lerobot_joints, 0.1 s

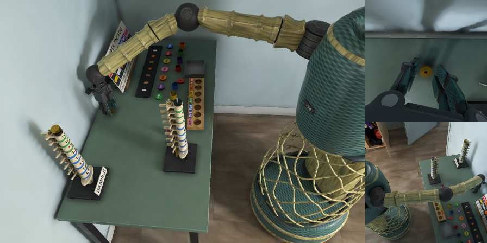R joints 100 34 42 50 -54 -66 43, 957 -496 30, -1 0 -100, -63 -78 0, 42. Torso joints 568. Base. Camera 800 554 1063, -13 -63 -77, -96 28 -7
{"j1.pos": 100.4, "j2.pos": 34.4, "j3.pos": 42.1, "j4.pos": 50.0, "j5.pos": -53.8, "j6.pos": -66.1, "j7.pos": 42.6, "grip.pos": 38, "t1.pos": 567.9, "forward.pos": 0.0, "left.pos": 0.0, "turn_left.pos": 0.0}

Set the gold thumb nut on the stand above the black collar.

{"j1.pos": 100.0, "j2.pos": 34.3, "j3.pos": 42.0, "j4.pos": 49.9, "j5.pos": -53.7, "j6.pos": -65.5, "j7.pos": 42.6, "grip.pos": 38, "t1.pos": 568.0, "forward.pos": 0.0, "left.pos": 0.0, "turn_left.pos": 0.0}
